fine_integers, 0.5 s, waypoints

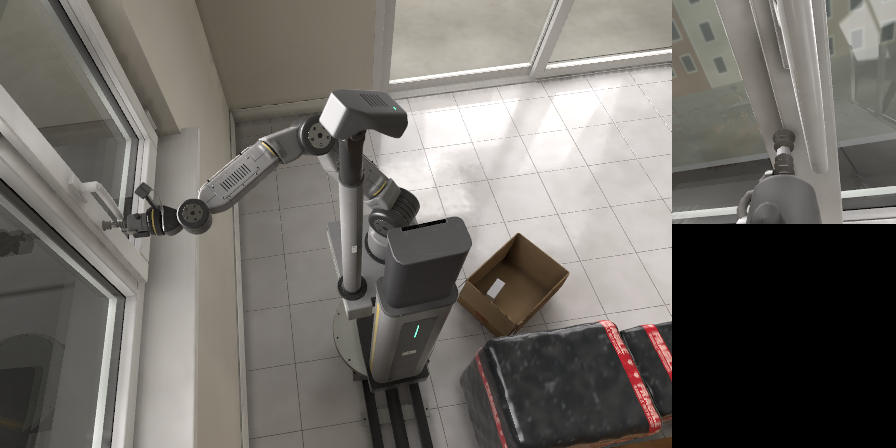R 28 699 1286, 4 99 11, 100 -5 1, 40. Base. Camera -622 282 2154, 52 -9 -85, -21 -98 -3
2841,69883,128569,-11550,-11111,-12985,4000,0,0,0

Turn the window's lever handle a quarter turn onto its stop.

4988,70720,128685,-11540,-11105,-12994,4000,-10,3,7
